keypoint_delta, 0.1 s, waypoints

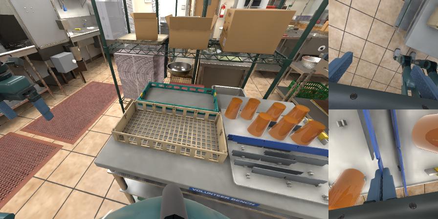R 683 437 254, 1 100 1, 21 -1 98, 2. L -413 262 283, 0 100 0, 100 0 -5, 110. Base. Head 3 40. Camera 519, 0 65 76, 100 0 0

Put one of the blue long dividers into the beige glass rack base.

R458423512500499505498499496 L500500500 B500500500
